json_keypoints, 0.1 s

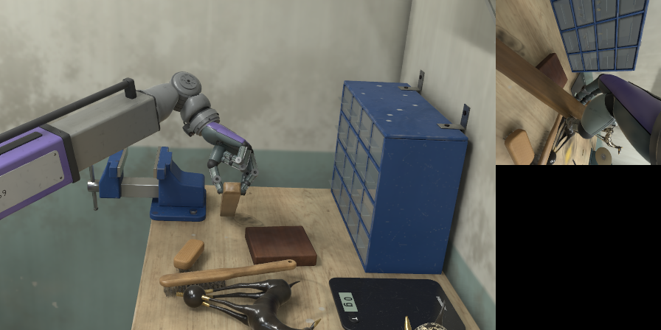R 697 -158 1026, -45 -45 -77, 71 -71 0, 29, tips 16 23 122, 25 67 123, 7 67 123, -8 29 64, -17 31 56. Camera -182 -943 1554, 71 60 -37, 67 -74 6
{"arm": {"points": [751.3, -103.7, 1118.7, 679.9, -140.3, 1026.2, 714.3, -174.8, 1026.1], "thumb": [16.3, 23.4, 121.9], "index": [24.8, 67.2, 123.1], "middle": [7.0, 67.1, 123.1], "ring": [-7.7, 28.9, 64.1], "little": [-16.7, 31.3, 56.2]}}

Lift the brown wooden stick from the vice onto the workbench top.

{"arm": {"points": [721.9, -132.7, 1099.6, 668.4, -162.5, 995.1, 692.3, -186.5, 995.2], "thumb": [19.9, 58.6, 106.8], "index": [21.5, 47.3, 117.3], "middle": [5.2, 48.6, 114.9], "ring": [-8.0, 29.2, 62.6], "little": [-16.8, 31.2, 56.5]}}
